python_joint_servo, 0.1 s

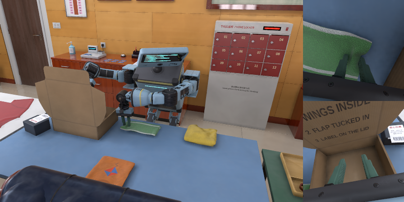R joints 127 92 -68 128 74 -69 40, 510 -427 976, 77 0 -64, -1 -100 0, 40. L joints 127 -11 -93 76 91 -93 86, 459 -124 777, 1 11 -99, -1 -99 -11, 27. Torso joints 257. Base. Camera 1634 430 1536, -87 -28 -41, -31 95 1
right.servo_j([2.221, 1.598, -1.180, 2.232, 1.290, -1.201, 0.697])
right.gripper.move(0.040)
left.servo_j([2.224, -0.193, -1.629, 1.324, 1.589, -1.621, 1.504])
left.gripper.move(0.027)
torso.move(0.257)
base.move(0.000, 0.000, 0.000)

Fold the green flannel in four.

right.servo_j([2.221, 1.597, -1.180, 2.231, 1.290, -1.202, 0.697])
left.servo_j([2.218, -0.185, -1.632, 1.329, 1.591, -1.623, 1.502])
left.gripper.move(0.019)
